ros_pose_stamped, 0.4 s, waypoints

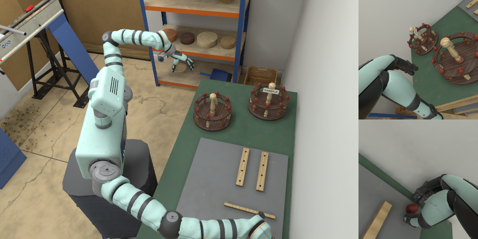R 700 -471 906, 0 0 -100, 86 -51 0, 28, tips 13 19 104, 20 60 106, 5 60 105. L 401 369 1147, 0 0 -100, -100 0 0, 81, tips 13 10 103, 18 -89 104, 3 -90 105. Base. Camera 412 -739 2014, -3 66 -75, 100 -4 -8
right_pose: {position: {x: 0.7004, y: -0.4707, z: 0.9057}, orientation: {x: 0.868, y: 0.496, z: -0.003, w: 0.000}}
right_gripper: {position: 0.0281}
right_thumb: {thumb_x: 0.0129, thumb_y: 0.0193, thumb_z: 0.1045}
right_index: {index_x: 0.0199, index_y: 0.0598, index_z: 0.1057}
right_middle: {middle_x: 0.0049, middle_y: 0.0602, middle_z: 0.1053}
left_pose: {position: {x: 0.4014, y: 0.3691, z: 1.1472}, orientation: {x: -0.706, y: 0.708, z: 0.000, w: 0.000}}
left_gripper: {position: 0.0806}
left_thumb: {thumb_x: 0.0127, thumb_y: 0.0103, thumb_z: 0.1033}
left_index: {index_x: 0.0178, index_y: -0.0891, index_z: 0.1042}
left_middle: {middle_x: 0.0034, middle_y: -0.0896, middle_z: 0.1052}
base: {forward: 0.0000, left: 0.0000, turn_left: 0.000}

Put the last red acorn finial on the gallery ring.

right_pose: {position: {x: 0.6999, y: -0.4710, z: 0.9020}, orientation: {x: 0.868, y: 0.496, z: -0.003, w: 0.000}}
right_gripper: {position: 0.0242}
right_thumb: {thumb_x: 0.0128, thumb_y: 0.0223, thumb_z: 0.1045}
right_index: {index_x: 0.0199, index_y: 0.0558, index_z: 0.1057}
right_middle: {middle_x: 0.0054, middle_y: 0.0573, middle_z: 0.1054}
left_pose: {position: {x: 0.4010, y: 0.3694, z: 1.1472}, orientation: {x: -0.706, y: 0.708, z: 0.000, w: 0.001}}
base: {forward: -0.0001, left: -0.0002, turn_left: 0.000}
